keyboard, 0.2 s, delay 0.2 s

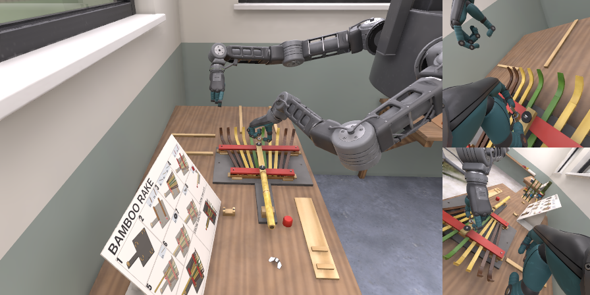R -6 469 1091, 0 100 0, -4 0 -100, 25, tips 16 19 106, 16 75 108, 6 43 74, -10 40 66. L 160 582 973, 0 100 0, 87 0 -50, 19, tips 17 -23 106, 17 -70 108, 6 -44 63, -10 -43 56. Base. Camera 650, 0 54 84, 100 0 0

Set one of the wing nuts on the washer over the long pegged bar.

L> w1 x15
